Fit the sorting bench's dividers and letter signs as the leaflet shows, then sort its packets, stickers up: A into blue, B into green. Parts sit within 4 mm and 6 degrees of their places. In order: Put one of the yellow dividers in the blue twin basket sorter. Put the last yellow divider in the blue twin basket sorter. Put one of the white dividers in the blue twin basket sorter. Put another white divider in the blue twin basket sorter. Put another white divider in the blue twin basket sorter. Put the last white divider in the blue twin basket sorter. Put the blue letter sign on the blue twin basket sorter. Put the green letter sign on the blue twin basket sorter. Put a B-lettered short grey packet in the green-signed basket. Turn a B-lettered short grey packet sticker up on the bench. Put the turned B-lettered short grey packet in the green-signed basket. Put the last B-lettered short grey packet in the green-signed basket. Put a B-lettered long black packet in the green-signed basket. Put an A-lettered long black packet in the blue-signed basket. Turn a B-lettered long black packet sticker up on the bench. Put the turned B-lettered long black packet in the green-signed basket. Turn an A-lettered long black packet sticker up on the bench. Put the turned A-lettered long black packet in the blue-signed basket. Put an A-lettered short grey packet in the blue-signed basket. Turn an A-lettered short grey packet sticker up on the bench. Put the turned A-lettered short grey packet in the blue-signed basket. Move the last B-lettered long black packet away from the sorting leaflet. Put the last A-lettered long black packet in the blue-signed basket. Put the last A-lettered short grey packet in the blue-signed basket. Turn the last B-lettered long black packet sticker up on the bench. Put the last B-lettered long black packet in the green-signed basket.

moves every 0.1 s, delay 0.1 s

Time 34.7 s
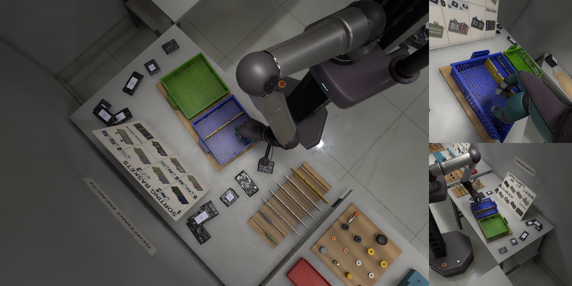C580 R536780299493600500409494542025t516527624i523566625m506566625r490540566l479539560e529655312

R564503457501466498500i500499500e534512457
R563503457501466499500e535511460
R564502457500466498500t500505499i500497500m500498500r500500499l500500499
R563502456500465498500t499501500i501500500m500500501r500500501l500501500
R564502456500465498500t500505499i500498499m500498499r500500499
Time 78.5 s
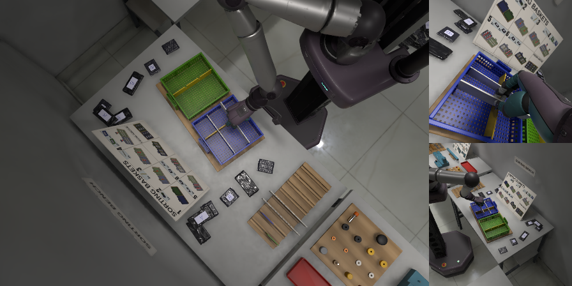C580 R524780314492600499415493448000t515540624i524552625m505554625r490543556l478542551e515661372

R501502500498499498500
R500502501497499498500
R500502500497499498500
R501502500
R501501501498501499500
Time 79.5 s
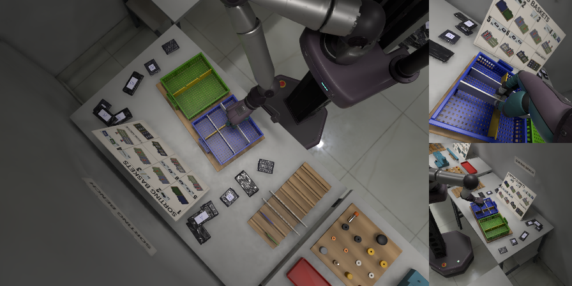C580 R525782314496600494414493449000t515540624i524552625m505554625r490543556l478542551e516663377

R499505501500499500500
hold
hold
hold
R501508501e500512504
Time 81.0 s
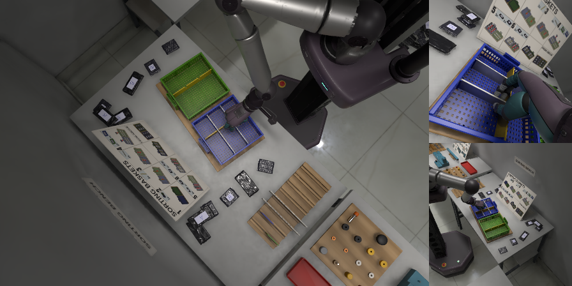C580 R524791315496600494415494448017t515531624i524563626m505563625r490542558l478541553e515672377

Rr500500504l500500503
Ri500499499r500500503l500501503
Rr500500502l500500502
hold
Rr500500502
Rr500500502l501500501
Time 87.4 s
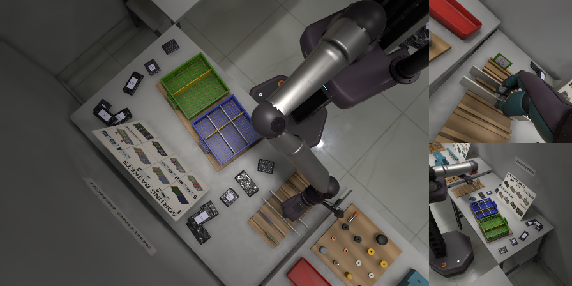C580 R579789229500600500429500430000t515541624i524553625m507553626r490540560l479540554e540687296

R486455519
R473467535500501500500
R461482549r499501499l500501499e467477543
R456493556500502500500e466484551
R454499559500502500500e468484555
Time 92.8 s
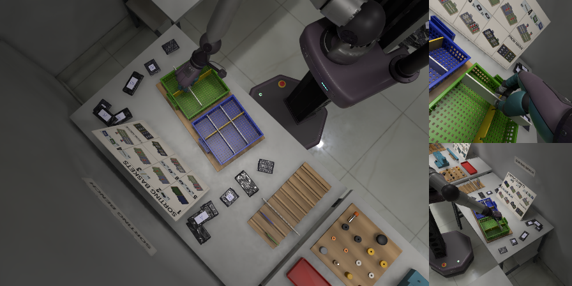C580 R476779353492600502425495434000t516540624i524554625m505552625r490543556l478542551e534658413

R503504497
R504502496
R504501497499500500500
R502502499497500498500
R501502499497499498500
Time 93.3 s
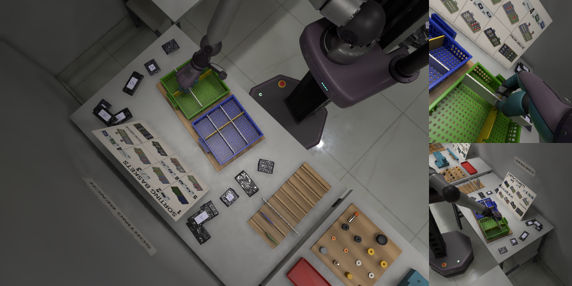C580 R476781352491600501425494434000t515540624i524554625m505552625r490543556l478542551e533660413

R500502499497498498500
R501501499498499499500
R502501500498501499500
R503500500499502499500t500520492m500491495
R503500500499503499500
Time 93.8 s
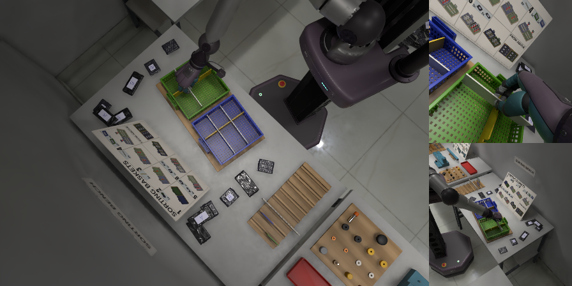C580 R476782352494600498425494434000t515540624i524554625m505552625r490543556l478542551e535663415

R502501500499501499500
hold
R501503500
R500504500500499500500
R500504500
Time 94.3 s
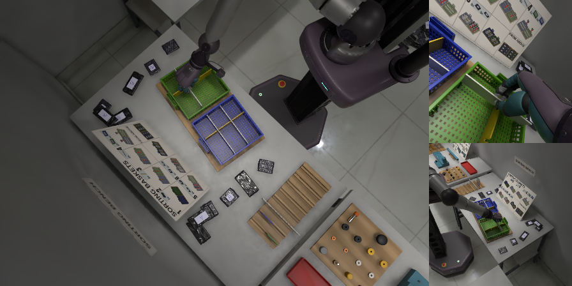C580 R476783352495600497424494435000t515540624i524554625m506552625r490543556l478542551e535664416

R501502500500499500500
R501500500
hold
hold
R501508500
R501516500
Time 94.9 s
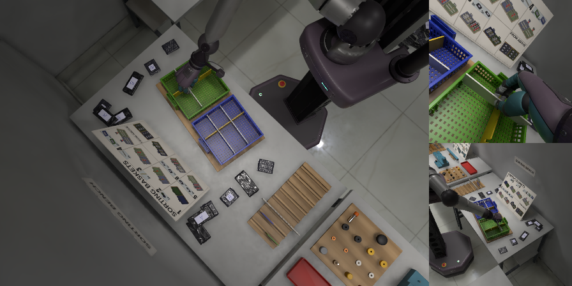C580 R476784352495600496425494434000t515540624i524554625m506552625r490543556l478542551e535665416

R501520500
R501518500t500515494i498492497m500493496
R501511500t500505498i499497499m500498499
Rt500499500i500501500m500501500
Rt500497500i500503500m500503500
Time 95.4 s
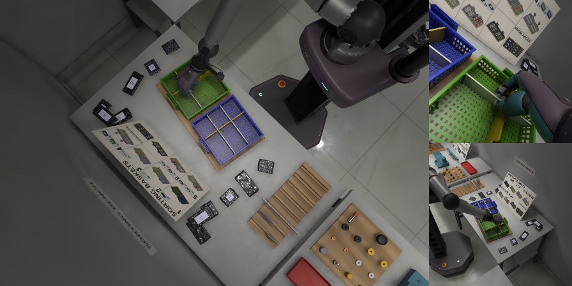C580 R476791352495600496425494434000t515540624i524554625m506553625r490543556l478542551e535673416

Rt500495500i500505500m500505500
Rt500487500i500514500m500514500r500498503l501498502
Rt500490500i500510500m500511500r500499503l500499503
Ri500506500r500498506l500498506
Rr500499504
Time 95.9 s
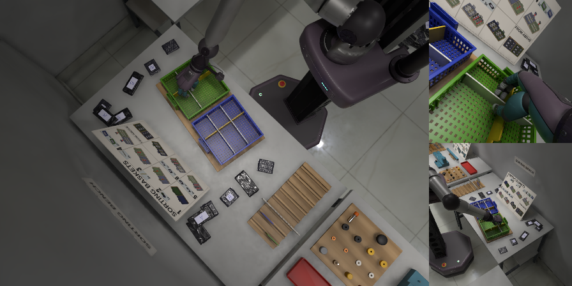C580 R476791353495600497425494434022t515529624i524566625m506565625r490542558l478540553e535673416

Rl500500503
Rr500500502l501500502
Rr500500502
Rr500500502
Rr500500502l500500501
hold
Rr500500502
R502497500
R502487500
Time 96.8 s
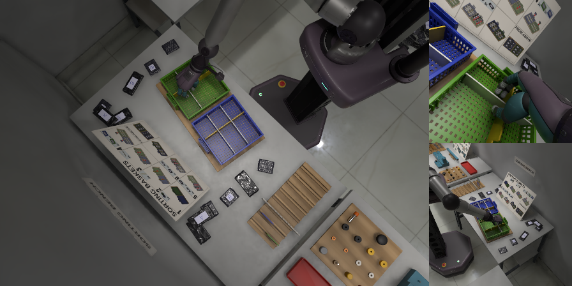C580 R476791353495600496425494434025t515527624i524567625m506566625r490541565l479539559e535673416

R502475499
R503461492
R506455482
R512463462e487460474
R519477444500499499500e479471463
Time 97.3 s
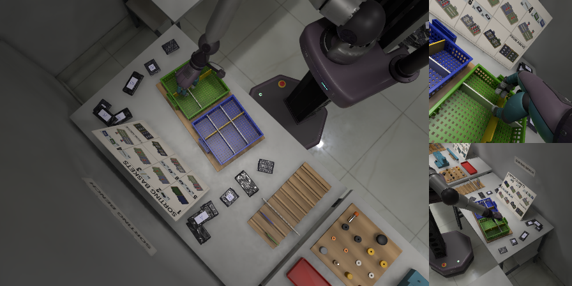C580 R477779350495600496425494434025t515527624i524567625m506566625r490541566l479539559e534661414

R523488431e472481452
R524492427e471485445
R525494426501499500500e472488439
R525494427e475491434
R526494427501499500500e479493432
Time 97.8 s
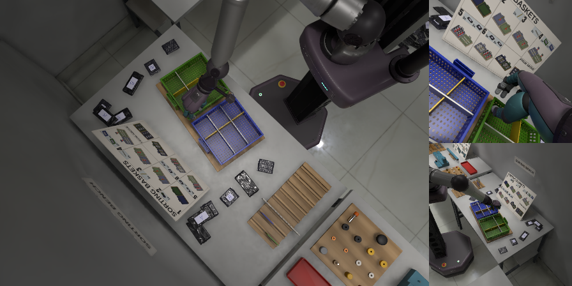C580 R486773322496600497425495434025t515527624i524567625m506566625r490541566l479539559e524651393

R526495428e484494432
R529496429500499499500e489495432
R532497430t500501500m500499500e493498432
R537497432501499499500i500499500e497501434
R541499434
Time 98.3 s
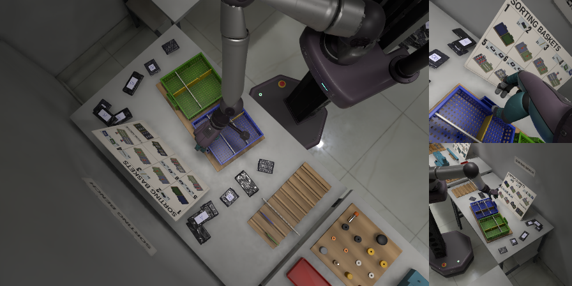C580 R498771289497600497426496433024t515527624i524567625m506566625r490541566l479539559e517648363

R545500437501499500500
R547502440500499500500t500501500
R550502443500499500500t499500500e510511443
R554504445500499499500t500501500e513515444
R557505449e516518445
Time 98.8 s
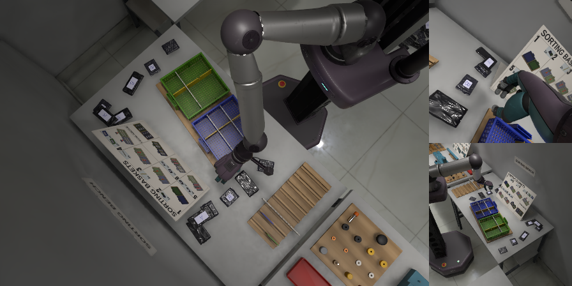C580 R518771261498600498427497432022t515528624i524566625m506566625r490541566l479539559e519651335

R559506452e519518446
R561507455501499500500i500499500e522519448
R562507456t500501500
R563508457t499500500m500499500
R563507458500499499500t500501500
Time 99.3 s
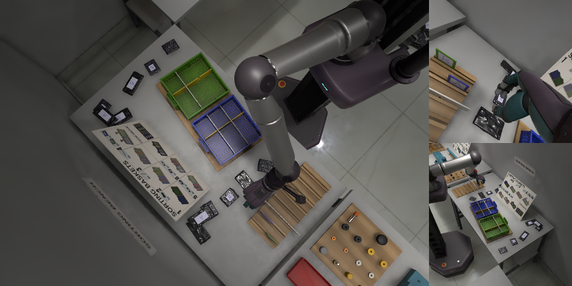C580 R544775239499600500428499431021t515529624i524565625m506566625r490541566l479539559e528659311

R560508460t500499500i500499500e534523457
R554509464500499499500t501500500e532525463
R538514475t500499500
R520518487
R507515497
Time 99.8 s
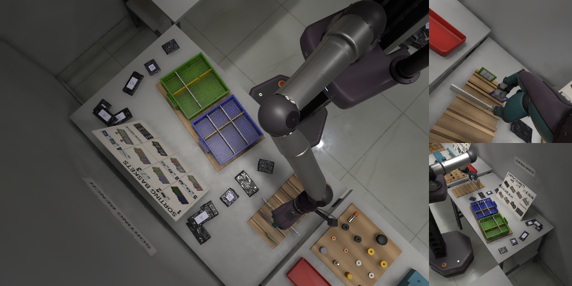C580 R569779222500600500429500430020t515529624i524564625m506565625r490541566l479539559e543668293

hold
Rt500501500
hold
R500500501
R500501501
R500506501
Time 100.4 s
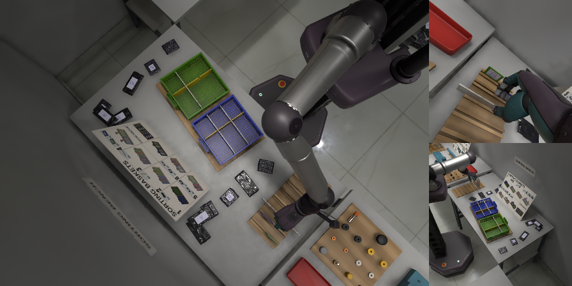C580 R571783221500600500429500430020t515529624i524564625m506565625r490541566l479539559e545672291

R500513501
R500519502
R500520502
R500518501
R500514501
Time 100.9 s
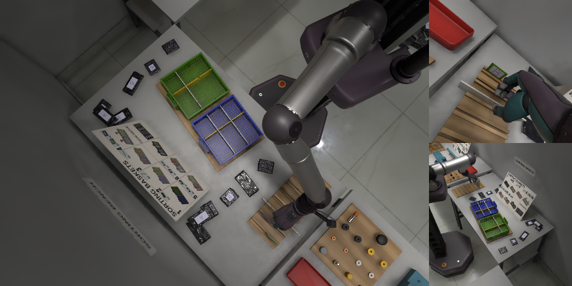C580 R571789221500600500429500430020t515530624i524564625m506565625r490541566l479539559e546676290

R500508501
hold
hold
Rt500504500i500495500m500495500
hold
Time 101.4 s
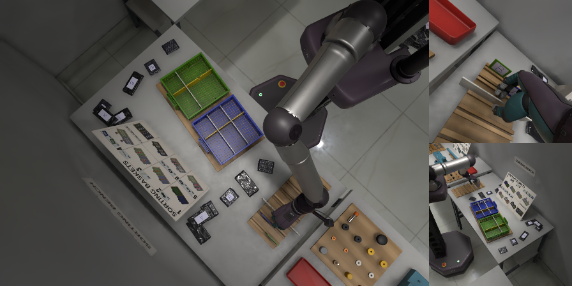C580 R571793221500600500429500430020t515530624i524564625m506565625r490541566l479539559e547679289

Rt500504500i500495500m500495500
Rt500504500i500495500m500495500
Rt500504500i500495500m500495500
Rt500504500i500494500m500495500
Rt500504500i500494500m500495500
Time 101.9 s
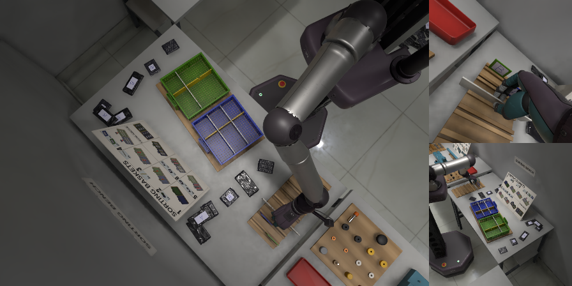C580 R571793221500600500429500430006t515536624i524556626m506557625r490541566l479539559e547679289

Rt500504500m500495500
Rt500503499i499498499m500499499
Rt501511496i498495497m500496497r500500498l500500499
Rt502519492i497492496m499493495r500500497l501500497
Rt502519492i497490496m499492496
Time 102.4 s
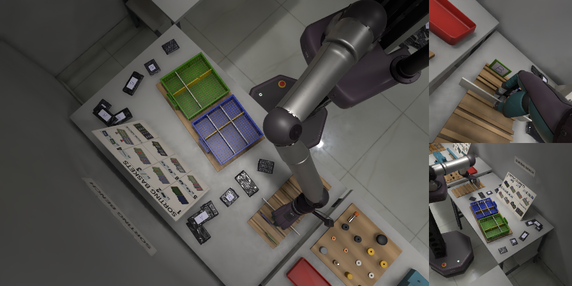C580 R571793221500600500429500430000t515538624i524552626m506553625r490541566l478539559e547679289

Rm499491496r500500497l501501497
Rr500500497
Rr500500497l500500498
Rt502518493i498490496r500500497l500500498
R501499502
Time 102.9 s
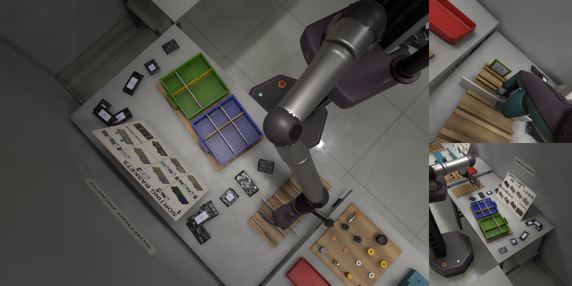C580 R570793221500600500429500430000t515539624i523552625m506552625r490541561l479540555e547679289

R500499503r500501497l500501498
hold
hold
Rr499501498l500501498
hold
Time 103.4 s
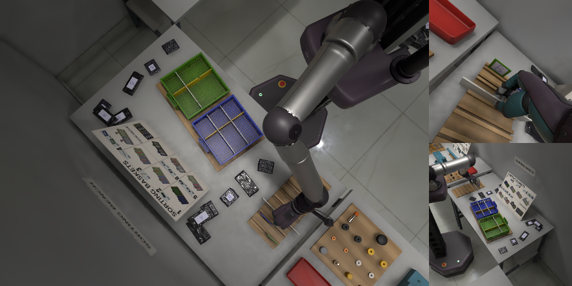C580 R570793221500600500429500430000t515539624i524552625m506552625r490542557l478542551e546679289

hold
R501487501
R501474501
R501457502
R498450506e489463511
R489455521e480466521
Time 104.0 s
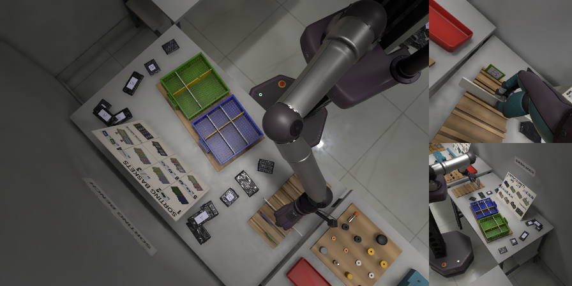C580 R571783221500600500429500430000t515539624i524552625m506552625r490542556l478542551e545673290

R479468539500501500500
R470482556
R465493564500502500500e468480542
R464498568501502500500e468485546
R463500568501502500500e470487549
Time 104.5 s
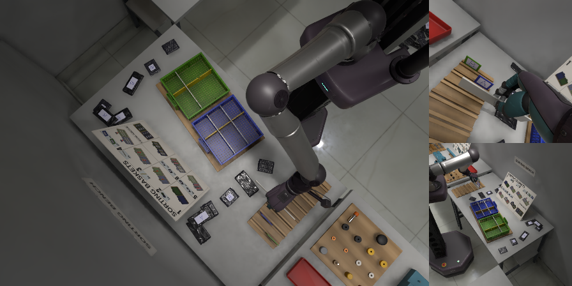C580 R559773241500600499428499431000t515539624i524552625m506552625r490542556l478542551e534659304

R463500568500502500500e472487553
R463500568500502500500e476486554
R463500569500503500500e479488557
R464499568e482487561
R464500569500502500500e486488564
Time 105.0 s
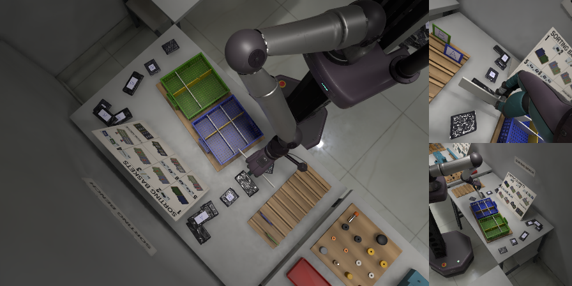C580 R542773271500600499425499434000t515539624i524552625m506552625r490542556l478542551e521653327

R463500568500502500500e491487565
R463500569501503500500e495487568
R463500568
R463500568500502500500
R463500568500502500500
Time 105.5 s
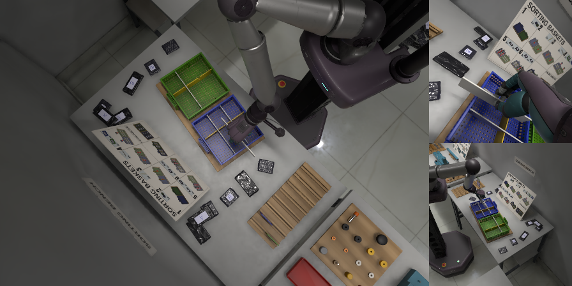C580 R525773301500600500423500436000t515539624i524552625m506552625r490542556l478542551e517648357

R463500568500503500500e516488569
R464500568
R464500568500502500500
R463499568500502500500
R463499568500503500500
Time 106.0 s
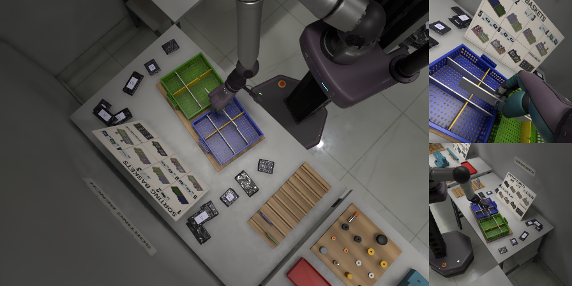C580 R508773331500600500421500439000t515539624i524552625m506552625r490542556l478542551e524643387

R463499567
R465500564500502500500
R469501558500502500500
R479507542
R488511524
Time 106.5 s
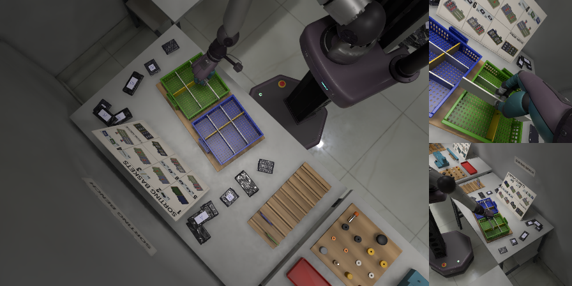C580 R492773359500600500419500441000t515539624i524552625m506552625r490542556l478542551e538645411

R496510509
R499505502
hold
hold
hold
hold
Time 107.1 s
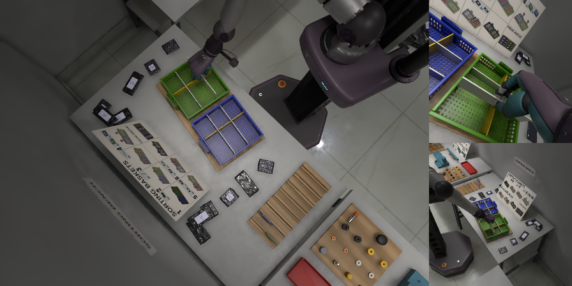C580 R490777363500600500419500442000t515539624i524552625m506552625r490542556l478542551e540650417

hold
R501499499
R501499498
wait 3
R501500499501501504500
R501501499501501507500e500504502
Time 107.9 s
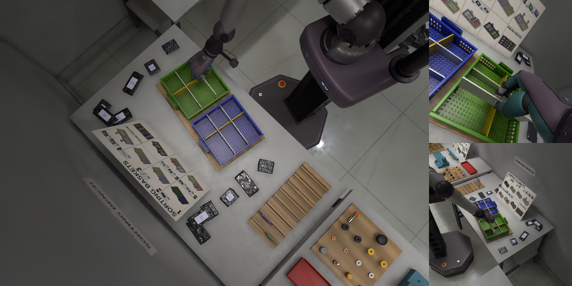C580 R490777363500600500419500442000t515539624i524552625m506552625r490542556l478542551e540649416

R502501498502501508500
R502501499502501507500
R502500499501501505500
hold
R501499500500500501500
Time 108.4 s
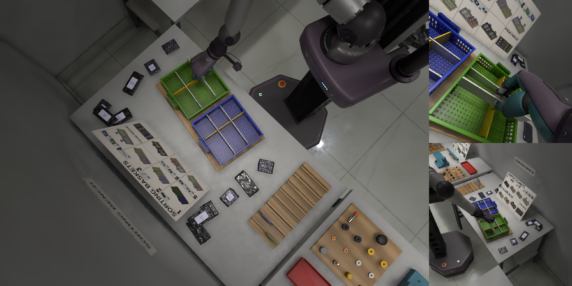C580 R490777362490599502418493443000t515539624i524552625m506552625r490542556l478542551e539651416

hold
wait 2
R501500499500499500500
R501504500
R501507500
R501509500
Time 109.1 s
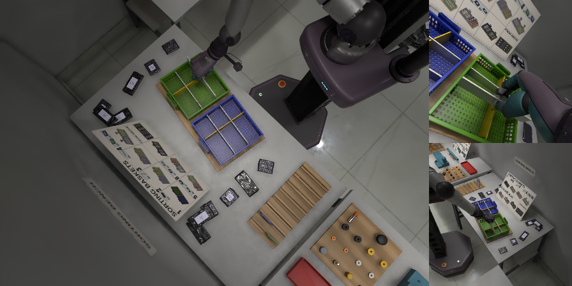C580 R490778362490599502419493442000t515539624i524552625m506552625r490542556l478542551e539651416

R501507499
R502504497
R504501496
R503501497499500499500
R502502499498500498500
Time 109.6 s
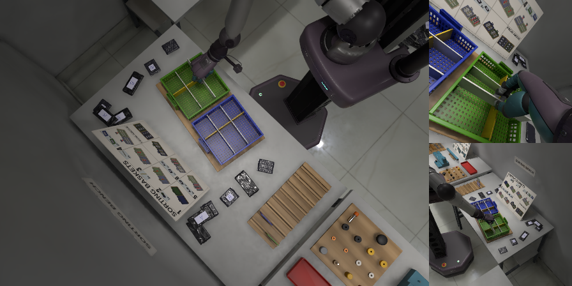C580 R490781362490599502419493442000t515539624i524552625m506552625r490542556l478542551e538654416

R501503499497499498500
R500502499497498498500
R501501499498499499500
R502501500498501499500
R503501500499502499500
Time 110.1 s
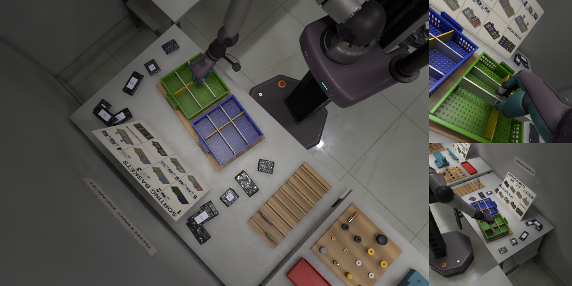C580 R490782362492600499419493442000t515539624i524552625m506552625r490542556l478542551e540657419

R503501501499503499500
R502501500499501499500
R501501500
R500503500499499500500
R500504500
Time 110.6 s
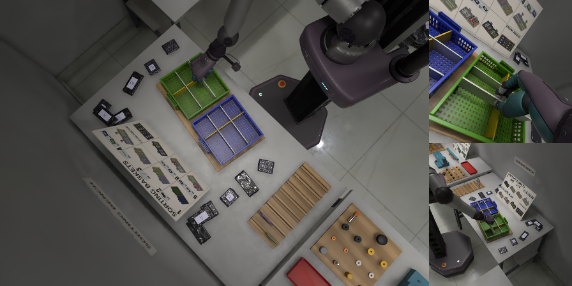C580 R490782362494600497418493444000t515539624i524552625m506552625r490542556l478542551e541658420

R500504500500499500500
hold
R501500500
hold
hold
R501507500
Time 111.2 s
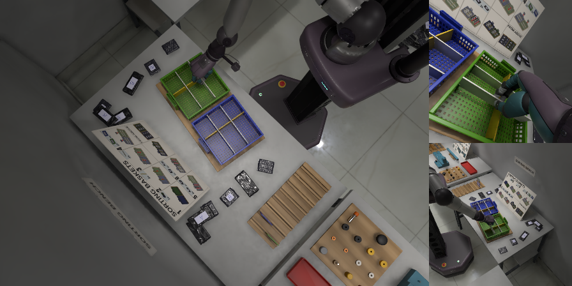C580 R490784362494600497418493443000t515539624i524552625m506552625r490542556l478542551e541660421

R501515500
R501520500
R501518500t502514495i498492497m500494497r500501500
R501511500t501505499i499497499m500498499
Rt500499500i500501500m500501500r500499500
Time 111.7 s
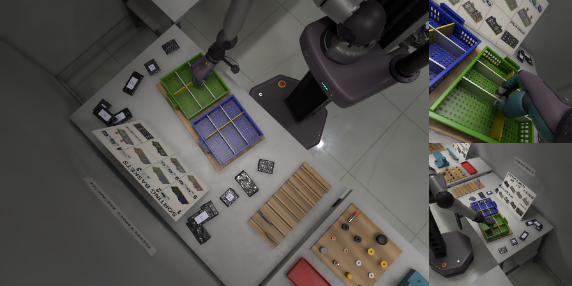C580 R489790362494600497418493443000t515539624i524552625m506552625r490542556l478542551e541666421

R501501500t500497500i500503500m500503500r500499500
Rt500495500i500506500m500505500
Rt500487500i501515500m500514500r500500503l500498504
Rt500491500i500512500m500511500r500499504l500499503
Rt500495500r500499507l501498505
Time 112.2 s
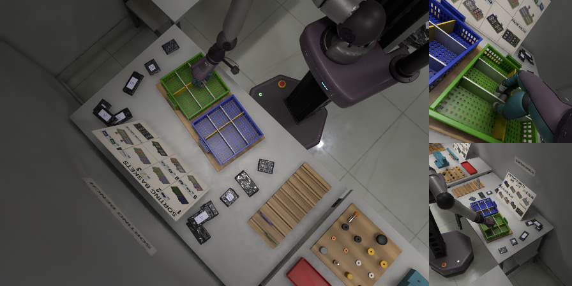C580 R490791362494600497418493443012t515532624i524559626m506559625r490542557l478541551e540667421

Ri499501500l501499503
Rr500500504l500500502
Rr500500502l500500502
Rr500500502
Rr500500502l500500502
hold
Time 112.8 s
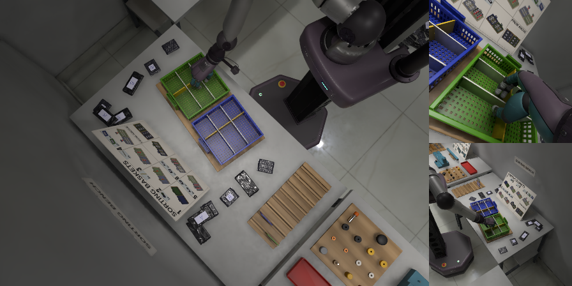C580 R490791362494600497418493443024t515527624i524566626m506566625r490540565l478540558e540667421

Rl501500501
hold
R501497499
R501488499l500499501
R502477498e503481499
R506468488
R513467474500499500500
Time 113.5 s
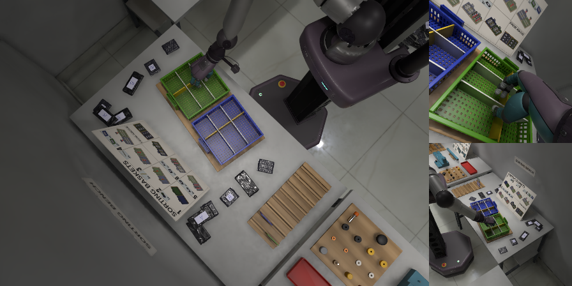C580 R490786362494600497418493443024t515527624i524566626m506566625r490540566l479539560e541664421

R521473455
R527483442501498499500
R530489435501498499500
R531491434501497499500e466488443
R531491434e470493442
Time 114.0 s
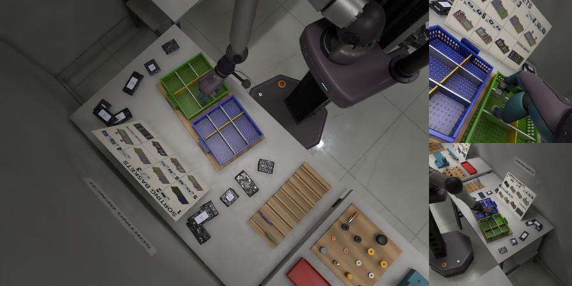C580 R501777337495600497420494440024t515527624i524566626m506566625r490540566l479539560e528649400

R531491434500498499500e474496440
R531493434501498499500e477499436
R531494433501497499500
R531495433501497499500
R531496434500497499500t500501500i500499500
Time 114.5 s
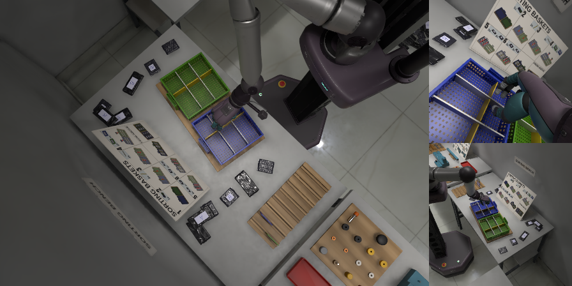C580 R513774310496600498422496438024t515527624i524566626m506566625r490540566l479539560e519649378

R531497434m500499500e493507434
R531499434500498499500t500501500i500499500e497510436
R531500433501498499500e502511435
R531502433501497500500i500499500e506511435
R531503434501497500500t500501500m500499500e510512437
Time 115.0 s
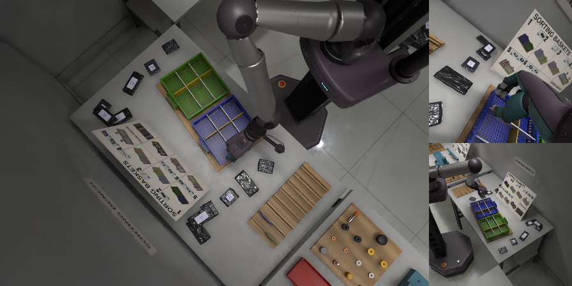C580 R527773280498600499424497435022t515528624i524565626m506565625r490540566l479539560e517651348

R531504434500497500500e514514439
R531505434500498499500t500505499i500497499m500498499r500500499l500501499e517515442
R531506435500498499500t499500500i500499500m501500500r500499500l500501500e520516445
R530506435500498499500t500505499i500497499m500497499r500500499l500500499e523516448
R530507436500498499500t500500501i500500501m500499500r500500501l501500501e525518451
